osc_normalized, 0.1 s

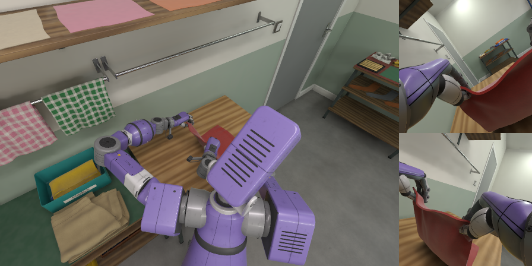R 471 86 227, 62 13 -77, 76 -33 56, 0, tips 16 41 124, 22 52 126, 6 51 127, -13 47 122. L 596 208 228, 41 -39 -83, -60 57 -56, 0, tips 16 -45 122, 20 -57 126, 3 -52 124, -12 -50 122. Base. Camera -176 59 1052, 65 8 -75, 15 -99 2

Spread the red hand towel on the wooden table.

[0.000, 0.000, 0.000, 0.000, 0.000, 0.000, 1.00, 0.000, 0.000, 0.000, 0.000, 0.000, 0.000, 0.000, 0.000, 0.000, 0.000, 0.000, 0.000, 0.000, 0.000, 0.000, 0.000, 0.000, 0.000, 1.00, 0.000, 0.000, 0.000, 0.000, 0.000, 0.000, 0.000, 0.000, 0.000, 0.000, 0.000, 0.000, -0.002, 0.001, 0.000]
